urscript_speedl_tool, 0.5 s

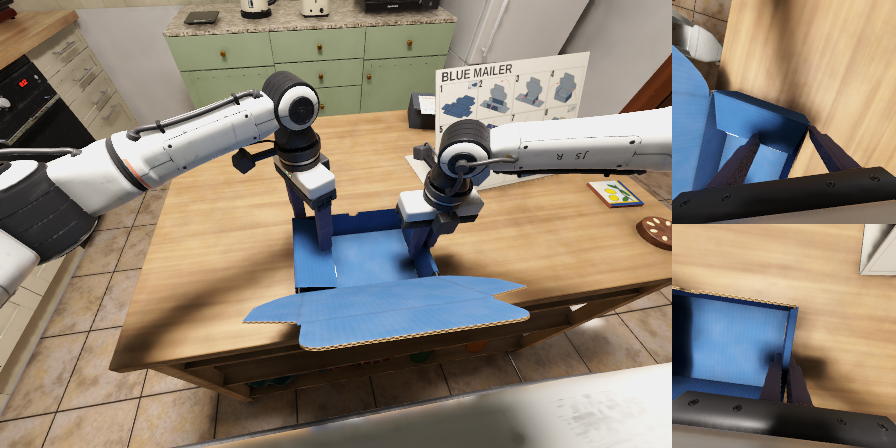R 173 474 302, 0 100 1, 99 0 13, 9. L -49 430 330, 4 100 -5, -57 7 82, 90. Base. Head -9 52. Camera 1360, 0 78 62, 100 0 0

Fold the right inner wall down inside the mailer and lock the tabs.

speedl(in_tool([0.000, 0.000, 0.000, 0.00, 0.00, 0.00]), a=5) # right
rq_move(255) # right
speedl(in_tool([0.047, -0.016, -0.001, -0.11, -0.02, -0.64]), a=5) # left
rq_move(45) # left
set_base([0.000, 0.000, 0.000])
set_head([0.00, 0.00])
